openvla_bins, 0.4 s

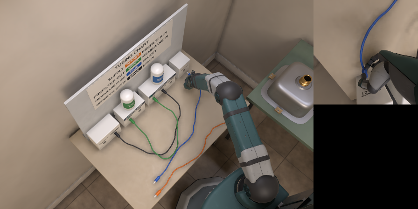R 186 -164 1690, 8 -65 76, -37 69 62, 4, tips 19 32 107, 20 56 109, 7 45 63. Camera 2287, 1 -42 -91

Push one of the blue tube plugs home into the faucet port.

123 124 128 131 127 125 0 128 128 128 128 128 128 128 128 128
